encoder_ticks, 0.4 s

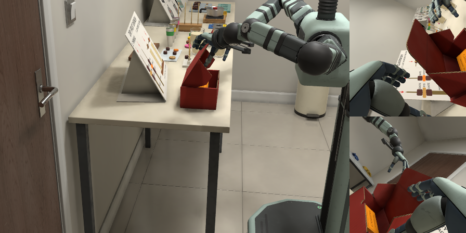R joints 138 72 17 127 -23 -26 -102, 415 -128 156, 30 70 -65, 15 64 76, 81, tips 13 -11 103, 18 89 104, 3 90 105, -11 91 102. L joints 136 73 62 124 29 -12 -93, 476 167 227, 45 -26 -85, -34 83 -43, 72, tips 13 3 105, 17 -81 106, 4 -81 105, -10 -82 102. Torso joints 670. Base. Camera 377 1746 702, 11 -91 -41, -99 -13 1
3614,2869,2244,3494,1788,1758,888,81,13,-11,103,18,89,104,3,90,105,-11,91,102,3600,2883,2749,3463,2383,1909,993,72,13,3,105,17,-81,106,4,-81,105,-10,-82,102,670,0,0,2048

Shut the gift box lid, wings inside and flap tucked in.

3579,2918,2246,3476,1757,1763,1050,81,13,-10,103,18,89,104,3,89,105,-11,90,103,3613,2677,2797,3348,2477,1990,1257,72,13,3,105,17,-82,106,4,-82,105,-10,-82,102,670,0,0,2048
